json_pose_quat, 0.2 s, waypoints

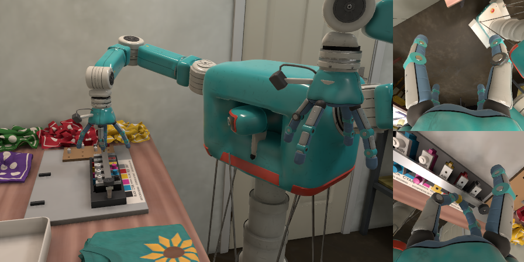R 382 -369 109, 0 0 -100, -56 -83 -1, 6, tips 0 -9 122, 75 0 122, 0 10 123, -75 0 122. L 316 333 301, 1 1 -100, 0 -100 -1, 126, tips 0 73 123, 73 0 123, 0 -73 123, -73 0 123. Base. Camera 817 598 488, -62 -73 -30, -77 64 3
{"right": {"position": [0.382, -0.369, 0.109], "rotation": [0.003, -0.957, 0.291, -0.002], "gripper": 0.006, "thumb": [0.000, -0.009, 0.122], "index": [0.075, 0.000, 0.122], "middle": [0.000, 0.010, 0.123], "ring": [-0.075, 0.000, 0.122]}, "left": {"position": [0.316, 0.333, 0.301], "rotation": [0.004, -1.000, 0.001, -0.004], "gripper": 0.126, "thumb": [0.000, 0.073, 0.123], "index": [0.073, 0.000, 0.123], "middle": [0.000, -0.073, 0.123], "ring": [-0.073, 0.000, 0.123]}, "base": [0.000, 0.000, 0.000]}

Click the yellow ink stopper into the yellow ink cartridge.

{"right": {"position": [0.378, -0.328, 0.103], "rotation": [0.004, -0.957, 0.292, 0.000], "gripper": 0.000, "thumb": [0.000, 0.011, 0.108], "index": [0.076, 0.000, 0.122], "middle": [0.000, -0.018, 0.101]}}
